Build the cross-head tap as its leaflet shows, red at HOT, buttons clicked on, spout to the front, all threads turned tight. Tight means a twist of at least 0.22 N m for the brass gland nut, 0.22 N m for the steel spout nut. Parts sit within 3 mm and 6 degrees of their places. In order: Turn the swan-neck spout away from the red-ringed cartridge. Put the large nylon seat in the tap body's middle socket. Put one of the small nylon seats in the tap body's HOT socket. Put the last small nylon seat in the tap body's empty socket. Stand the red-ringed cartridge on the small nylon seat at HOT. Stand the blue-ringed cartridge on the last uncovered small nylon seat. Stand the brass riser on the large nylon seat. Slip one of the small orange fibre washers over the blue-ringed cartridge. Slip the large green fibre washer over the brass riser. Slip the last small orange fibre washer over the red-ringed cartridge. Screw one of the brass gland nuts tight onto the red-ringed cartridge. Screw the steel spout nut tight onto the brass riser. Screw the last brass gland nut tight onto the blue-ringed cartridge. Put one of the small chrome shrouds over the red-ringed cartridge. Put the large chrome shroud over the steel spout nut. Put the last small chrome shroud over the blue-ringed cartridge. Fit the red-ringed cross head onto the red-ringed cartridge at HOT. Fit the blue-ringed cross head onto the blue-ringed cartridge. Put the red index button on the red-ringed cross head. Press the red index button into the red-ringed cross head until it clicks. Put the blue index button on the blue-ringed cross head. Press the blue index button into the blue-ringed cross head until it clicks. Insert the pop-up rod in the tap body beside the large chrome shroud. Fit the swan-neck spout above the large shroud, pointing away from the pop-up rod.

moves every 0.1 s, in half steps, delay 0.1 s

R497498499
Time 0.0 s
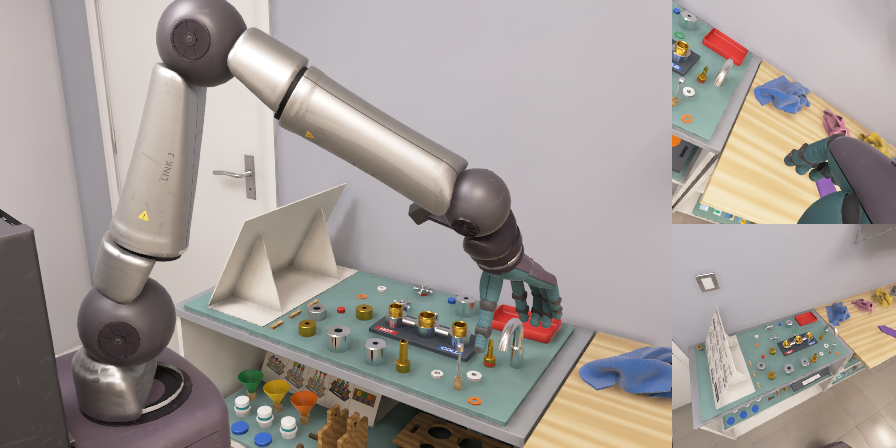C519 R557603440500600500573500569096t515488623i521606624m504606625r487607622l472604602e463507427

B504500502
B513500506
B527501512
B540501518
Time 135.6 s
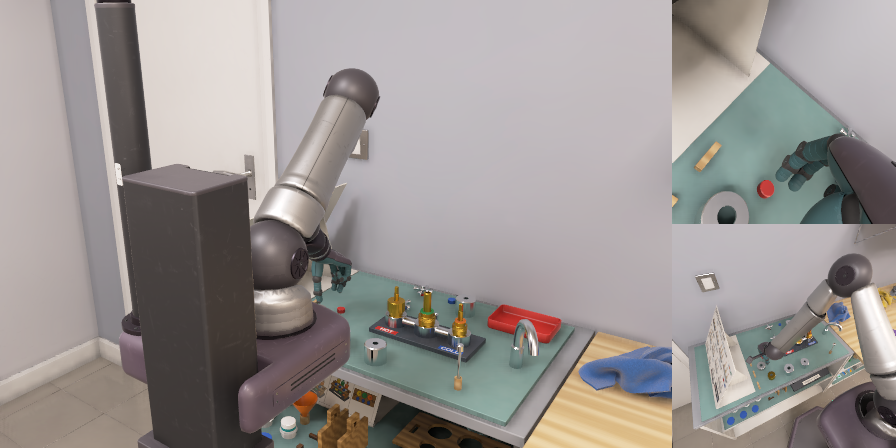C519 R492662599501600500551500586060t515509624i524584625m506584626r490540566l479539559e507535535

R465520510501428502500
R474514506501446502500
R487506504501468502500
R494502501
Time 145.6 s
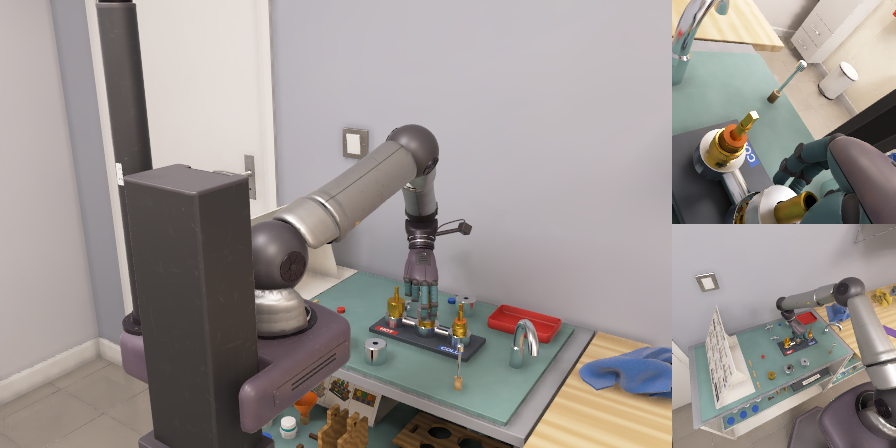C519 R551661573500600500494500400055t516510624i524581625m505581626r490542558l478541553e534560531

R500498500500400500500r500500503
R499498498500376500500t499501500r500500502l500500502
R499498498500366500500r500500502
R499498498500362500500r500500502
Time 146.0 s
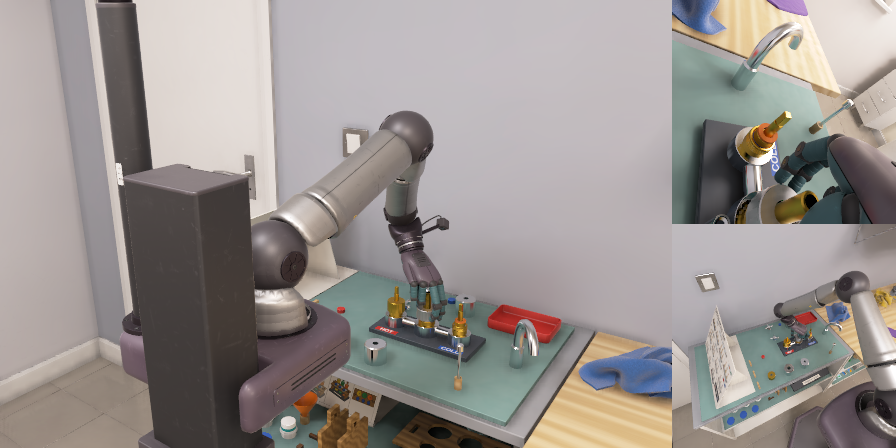C519 R551661574500600500547500412057t515510624i524582625m506582626r490541562l478540557e531554530

R499498498500360500500t500501500r500500502l500500502
R499498498500360500500r500500502
R498498496500362500500r500500502
R498498496502362499500l501500501
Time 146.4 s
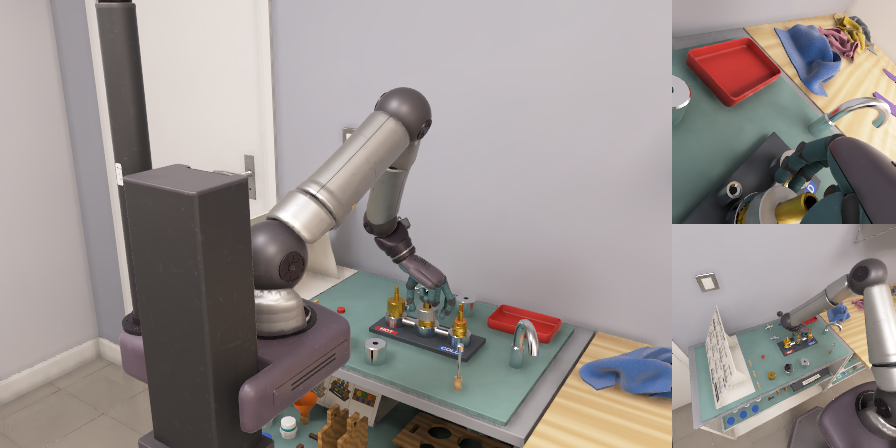C519 R551661574500600500596500471056t515511624i524582625m506582626r490541565l478540559e529543524

R498498496502362499500r500499501
R496498497502362499500l501499501e526468421
R496498495500362500500
R497500495501362502500e556504401
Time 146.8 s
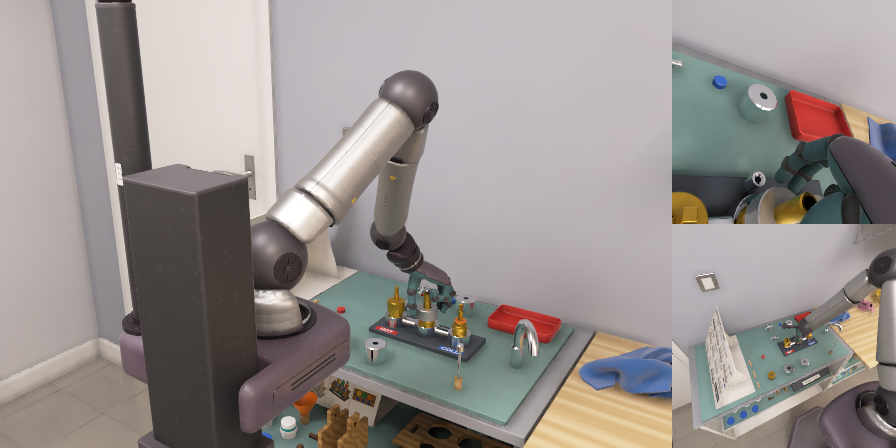C519 R551661574501600500588500548056t515511624i524582625m506582626r490540566l479539560e530535513

R498498496501362502500
R500498496501362502500
R503498496501362502500
R505498496503362501500e564562435
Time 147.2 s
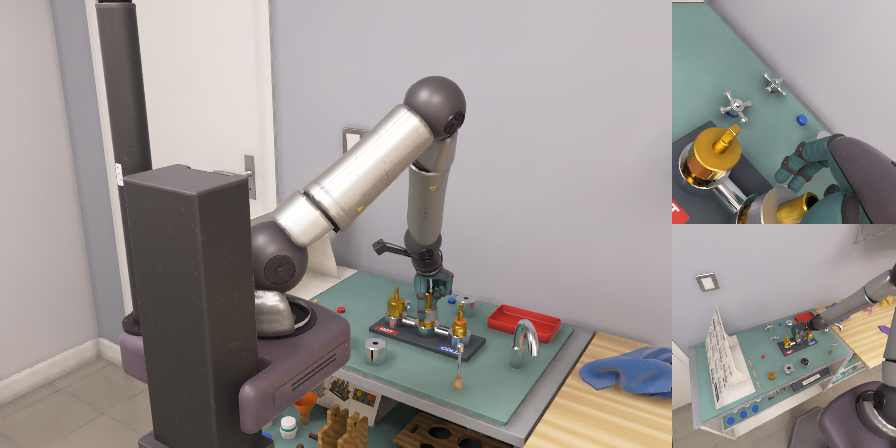C519 R550661574500600499528501596056t515511624i524582625m506582626r490540566l479539560e538536498

R506498495503362501500
R505498496503362501500
R505498497501362502500
R504500498501364502500
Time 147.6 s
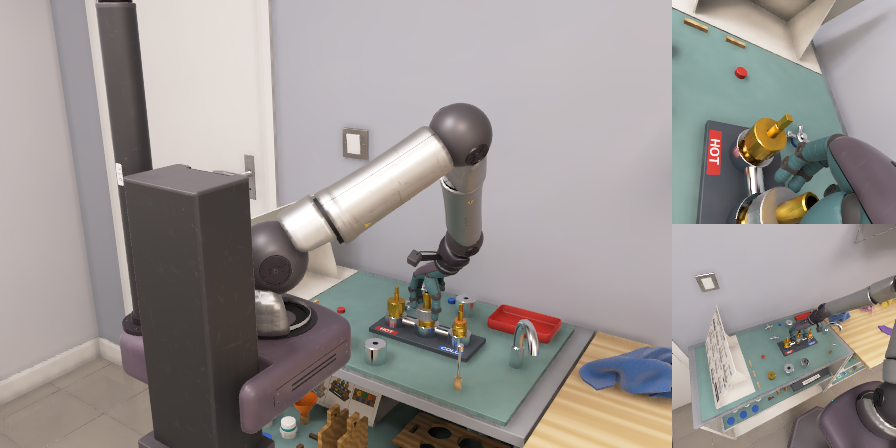C519 R550661574501600500452501587056t515511624i524582625m506582626r490540566l479539560e547545491

R504498500499364503500
R504500498498364501500
R502498499498362501500t500505500i499495500m500494499
R502498499498362501500
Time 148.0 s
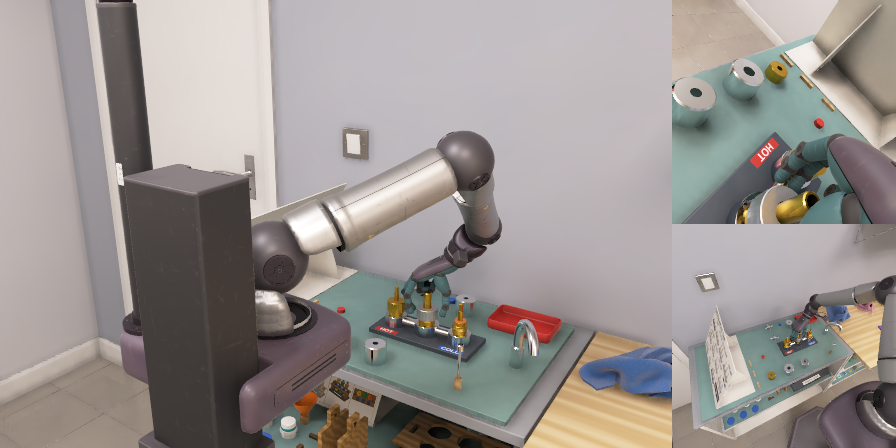C519 R551661573501600500404501528056t515511624i524582625m506582626r490540566l479539560e551558500

R501498502498370501500t500505500i500495500m500495500
R501498502498406501500t500504500i500495500m500496500
Rt500504500i500495500m500495500
Rt500499500i500495500m500495500
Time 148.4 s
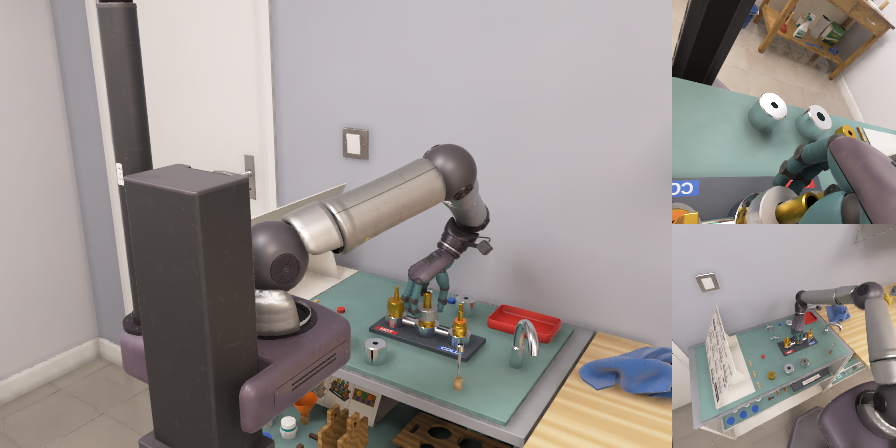C519 R551661573500600500407500462044t515516625i524575625m506576625r490540566l479539560e548566515

R500500500500496500500t500506499i500498499m500498499l500500499
Rt500520496i499492498m500492497r500500498l500500498
Rt502532491i498486497m500486495r500500497l500500497
Rt502534490i498484497m500484495r500500497l501500497
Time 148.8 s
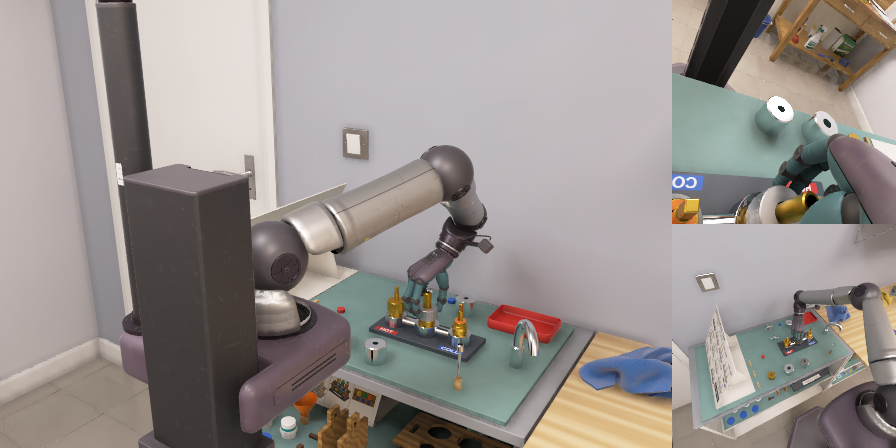C519 R551661573500600500409500458041t516518624i524574625m506575625r490540565l479539559e547567517

R497498499500524500500i498482496m500482495r500500497
R497498499500566500500r500500497l501501497
R499498498500606500500t501534490r500500497
R500498500502630499500t502534489m499483494r500500497l500500498
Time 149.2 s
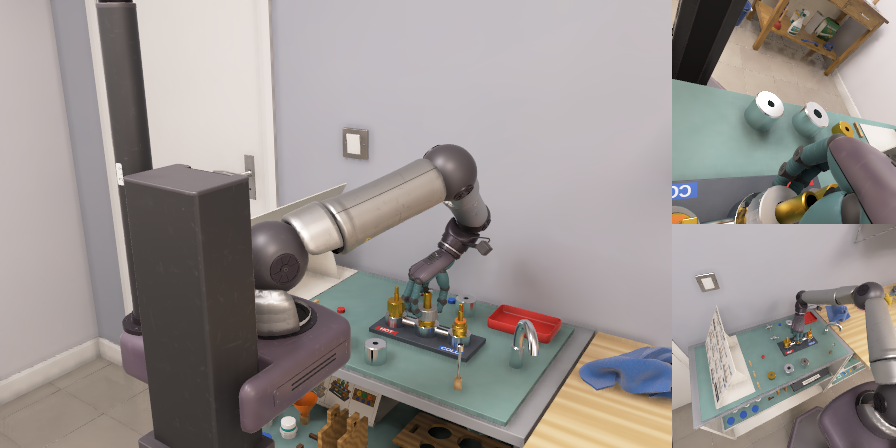C519 R551661573500600500403500477040t516519624i524573625m507574625r490540561l479540555e548566514

R500500500502640499500r500501497l500500498
R500498500502642499500
R500498500500642500500
R502498499500642500500r499501499l500501499
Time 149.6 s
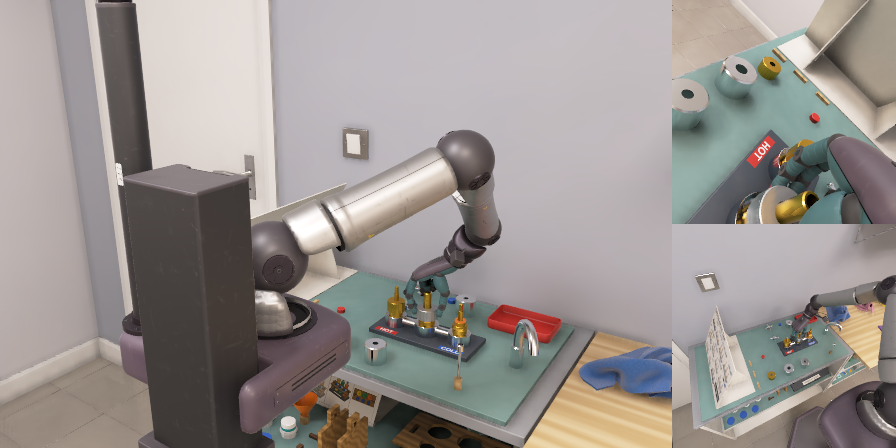C519 R550661573500600499414501552040t516519624i524573625m506574625r491541558l479540553e551557499

R502498499502642499500
R502498499502642499500
R502500499502640499500r500501499l500501499
R502500499501640497500
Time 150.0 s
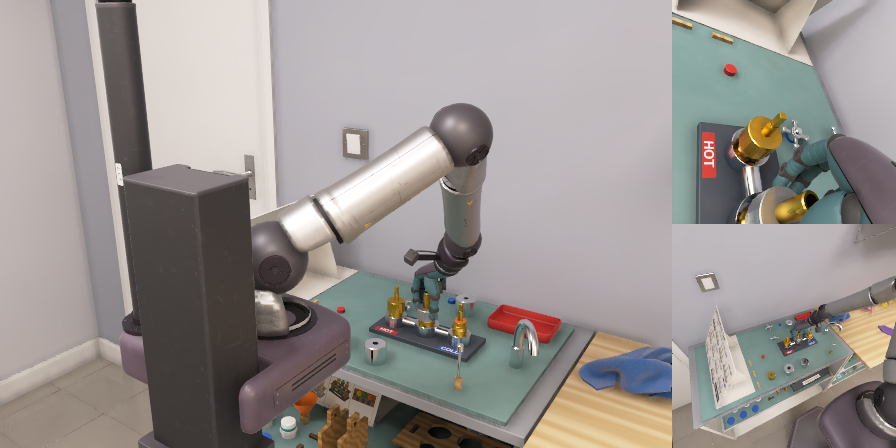C519 R550661574499600499478500597040t516519624i523573625m506574625r490541557l478541552e547545490

R501500497501640497500e436442574
R503498496498642496500e426452599
R503498496499642498500
R503498496498642496500
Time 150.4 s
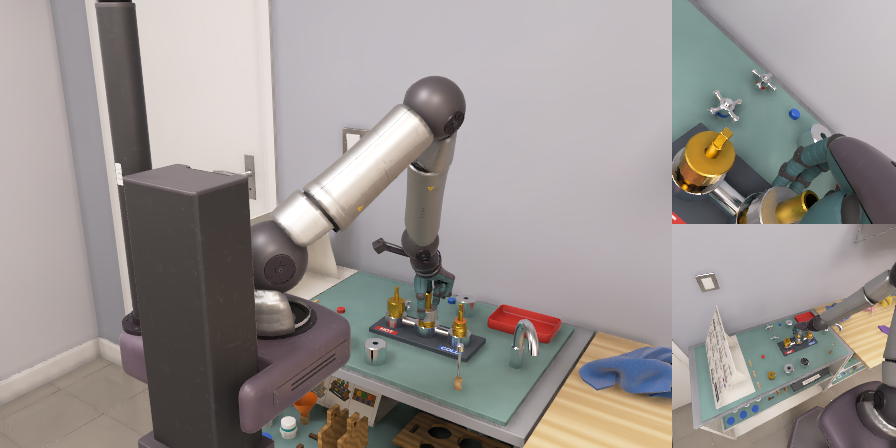C519 R550661574499600501554500584040t516519624i523573625m506574625r490542556l478542551e538536499

R503498496498640496500e439502603
R503498496496640497500
R500500496497640499500
R500500496498640501500
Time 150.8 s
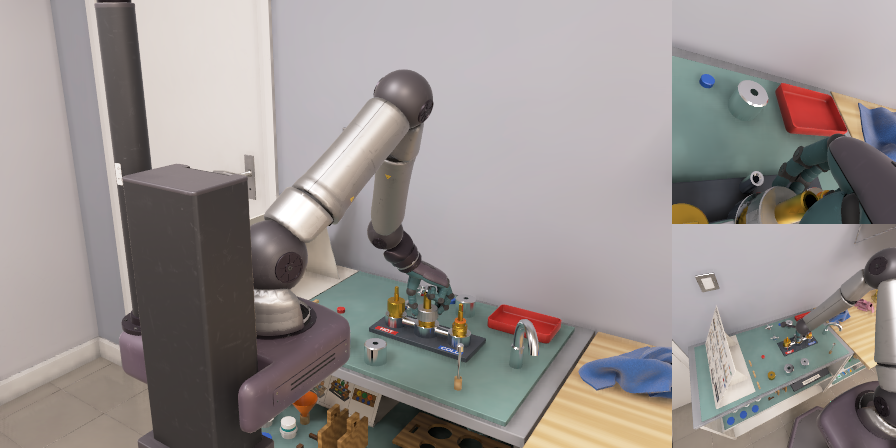C519 R551661574500600501598500519040t516518624i523572625m506573625r490542556l478542551e528534515

R498500496498640501500
R498500496498640501500t501535489i499484496r500501499
R498500496498640501500
R498500496498642501500
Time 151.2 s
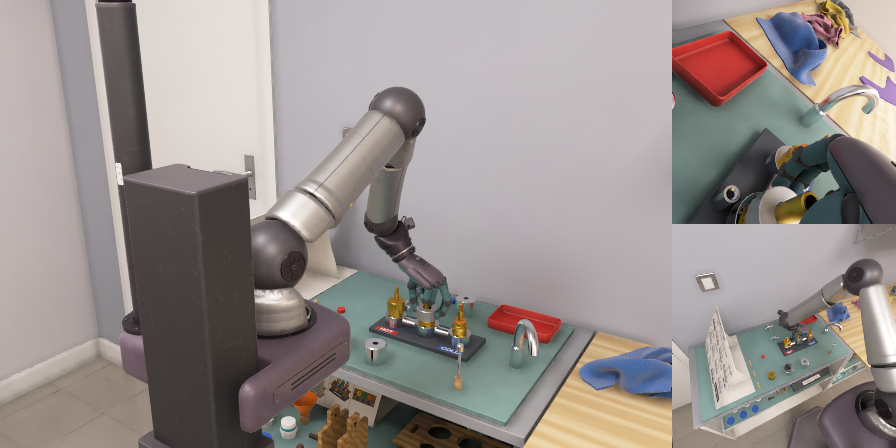C519 R551661574501600501582500443040t516518624i524572625m506573625r490543556l478542551e526542526

R498500496499640503500
R498500496499640503500
R497500499501618502500t500518497i499492499m500492498
R497500499500580500500t501500500i499500500m500499500
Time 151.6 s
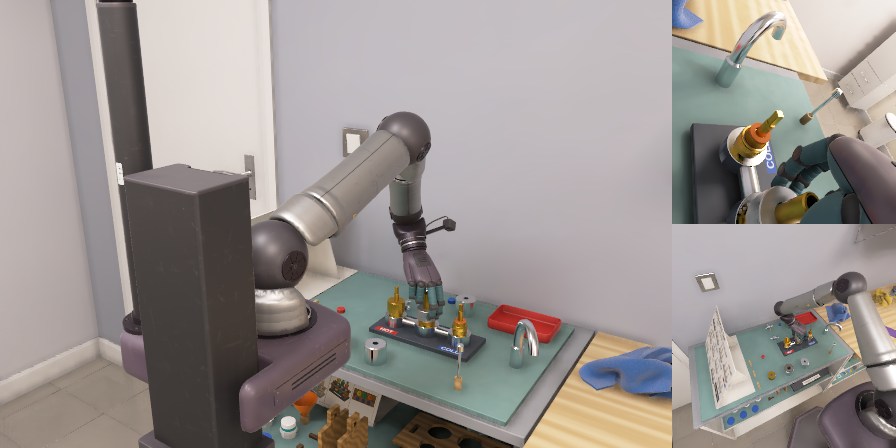C519 R551661573500600500517500401040t516518624i525572625m506573625r490543556l478542551e530554532

R497500499500542500500t500498500i500502500m500502500
Rt500496500i500504500m500504500
R500500500501498502500t499492500i500509500m500509500r500499502l500499501
R502500499501480502500r500497503l501497503
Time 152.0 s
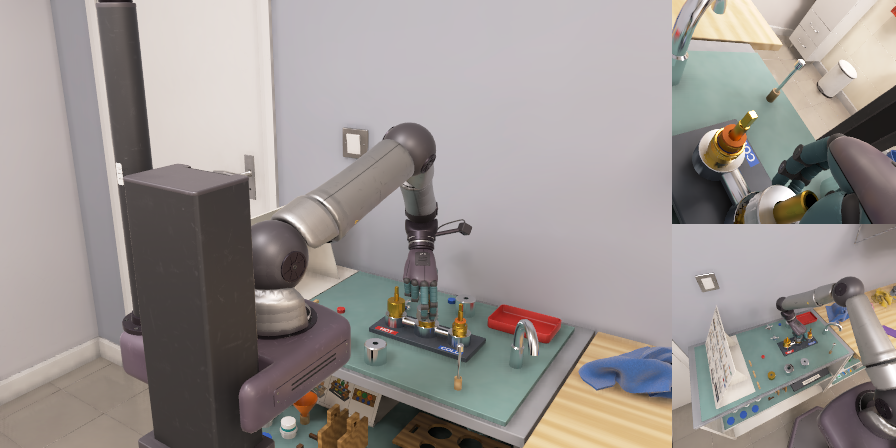C519 R550661573500600500490500400048t516514625i525576625m506577625r490543556l478542551e532559532

R501498497500450500500t500497500m500503500r500498506l501498505
R501498497500414500500t500501500i499501500r500499504l500499503
R499498498500384500500t500502500l500500502
R499498498500368500500r500500502l500500502
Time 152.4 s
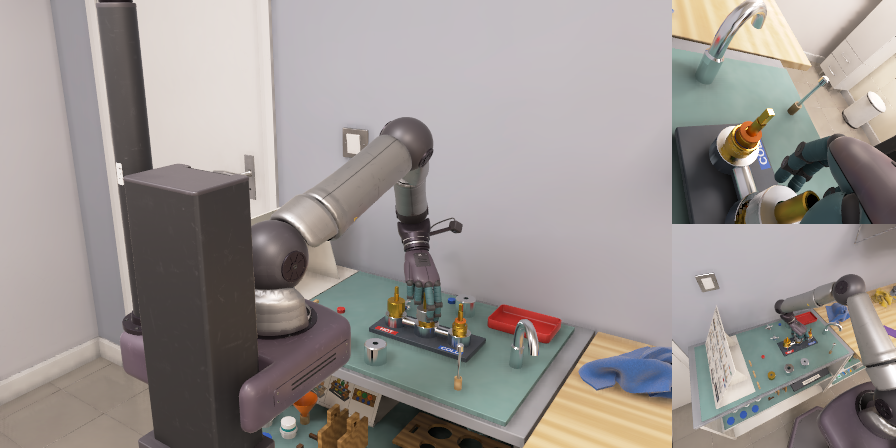C519 R551661573500600500521500402058t515510625i524583625m506582626r490540561l478539555e531557532

R499498498500362500500
R499498498500362500500r500500502l501500502
R499496498500362500500r500500502
R499498498502362499500r500500502l500500502
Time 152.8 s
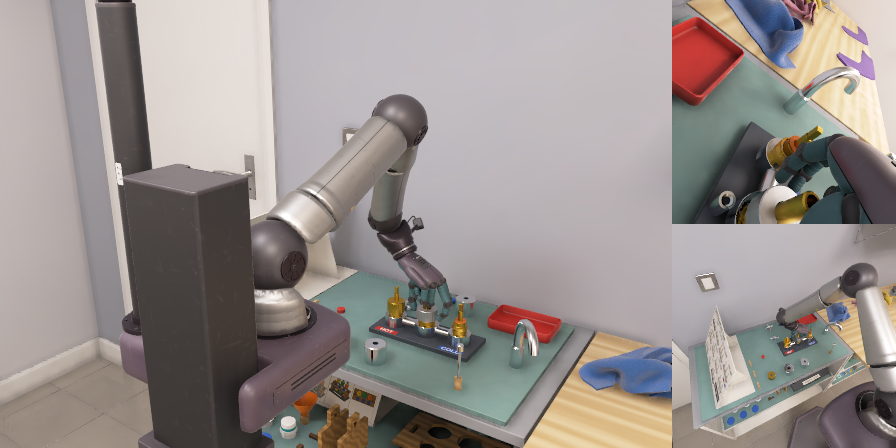C519 R551661574500600500583500445057t515511625i524583625m506582626r490540564l479539558e528546528

R499498498502362499500r500500502
R497498499502362499500l500500501
R496498497500362500500
R497498495500362500500
